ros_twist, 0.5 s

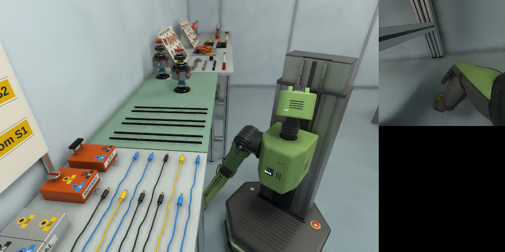R 355 -376 49, 58 44 -68, 60 -80 0, 34, tips 14 13 124, 15 81 125, 7 43 75, -10 40 66. Base. Camera 867 267 1303, -60 -62 -51, -70 71 -4

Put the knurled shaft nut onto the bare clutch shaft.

twist: {linear: {x: 0.003, y: -0.002, z: -0.061}, angular: {x: 0.00, y: -0.01, z: -0.08}}
gripper: {position: 0.035}
thumb: {thumb_x: 0.000, thumb_y: 0.000, thumb_z: 0.000}
index: {index_x: 0.000, index_y: 0.000, index_z: 0.000}
middle: {middle_x: 0.000, middle_y: 0.000, middle_z: 0.000}
ring: {ring_x: 0.000, ring_y: 0.000, ring_z: 0.000}
cmd_vel: {linear: {x: 0.000, y: 0.000}, angular: {z: 0.000}}
